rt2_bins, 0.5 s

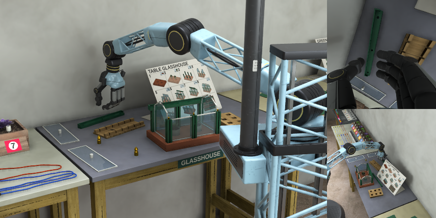R 829 595 91, 14 13 -98, -63 -76 -18, 33, tips 0 -60 176, 30 -4 167, 0 -4 167, -30 -4 167. Base. Camera -1418 648 792, 94 -13 -31, -14 -99 -1

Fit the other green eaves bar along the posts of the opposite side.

0 142 139 108 135 128 97 201 128 128 128 128 128 128 128 128 128 128 128 128 128 128 128
